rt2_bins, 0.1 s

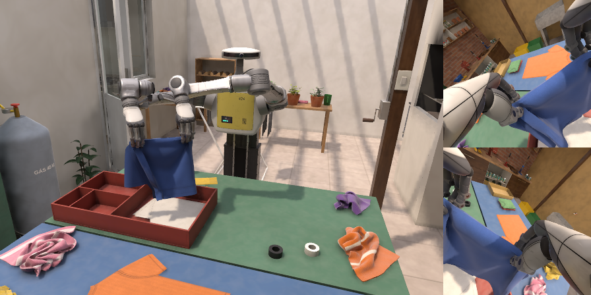R 784 -226 1178, 0 0 -100, 78 63 0, 4, tips 17 42 133, 23 62 136, 5 62 136, -11 58 132. L 670 -85 1178, 0 1 -100, -78 -63 0, 4, tips 18 -46 132, 23 -66 136, 7 -65 136, -12 -61 132. Base. Camera 1819 425 1595, -90 -27 -34, -29 96 2

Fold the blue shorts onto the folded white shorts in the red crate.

0 129 127 128 129 127 121 255 128 128 128 128 128 128 128 128 128 128 128 128 132 130 128 127 128 121 255 128 128 128 128 129 128 128 128 128 128 129 129 128 128 128
